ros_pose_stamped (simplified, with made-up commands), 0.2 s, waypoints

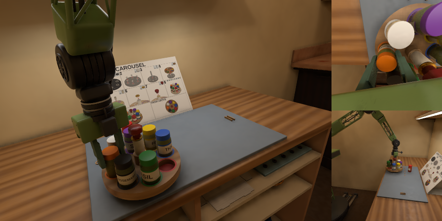R 911 247 95, 0 0 -100, 27 -96 -1, 43. Base. Camera 512 258 372, 84 -37 -39, -44 -89 -11
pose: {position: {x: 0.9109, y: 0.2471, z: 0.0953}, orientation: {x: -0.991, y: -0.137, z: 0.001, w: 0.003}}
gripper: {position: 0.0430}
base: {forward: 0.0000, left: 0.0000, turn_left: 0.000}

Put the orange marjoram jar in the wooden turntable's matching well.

pose: {position: {x: 0.9109, y: 0.2471, z: 0.0953}, orientation: {x: -0.990, y: -0.138, z: 0.001, w: 0.002}}
gripper: {position: 0.0521}
base: {forward: 0.0000, left: 0.0006, turn_left: 0.000}
